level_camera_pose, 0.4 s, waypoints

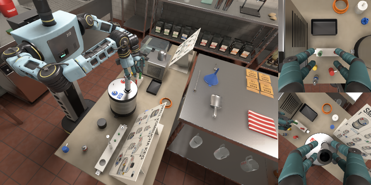R -9 549 579, 24 97 7, 26 0 -96, 30, tips 19 -23 131, 19 23 131, -19 26 132, -19 -26 132. L 58 730 844, 31 94 -15, -43 0 -90, 50, tips 19 33 131, 19 -32 131, -19 -32 131, -19 32 131. Base. Camera 1682, 5 78 63, 100 -7 0
R498637395524597507526500404030t500500500i500500500m500500500r500500500 L515682461531594485457500410050t500500500i500500500m500500500r500500500 B500500500

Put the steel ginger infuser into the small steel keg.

R498640395524597507526500404031t500499499m500460481r500540481 L515682461531594485457500410049t500499499 B501500500
